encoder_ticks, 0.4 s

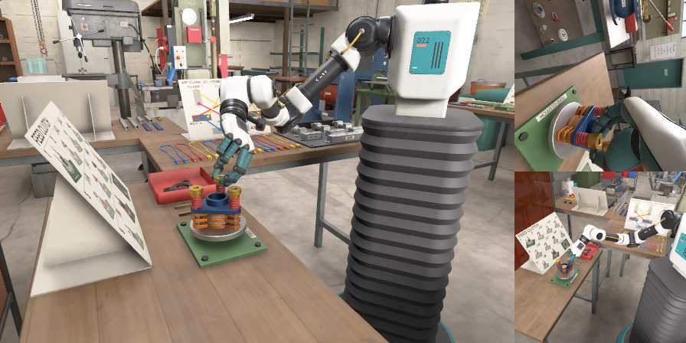R joints 13 42 107 53 -64 -62, 540 -387 125, 53 -30 -79, 49 87 0, 19, tips 12 28 124, 24 62 125, 8 63 124, -10 43 56, -22 41 51. Torso joints 396. Base. Camera 1135 -44 373, -87 -38 -33, -40 92 1
2195,2521,3264,2655,1316,1346,19,12,28,124,24,62,125,8,63,124,-10,43,56,-22,41,51,396,0,0,2048

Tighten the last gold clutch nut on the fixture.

2192,2455,3293,2484,1293,1469,4,22,63,109,20,45,118,6,46,117,-10,43,55,-21,41,51,397,0,0,2048
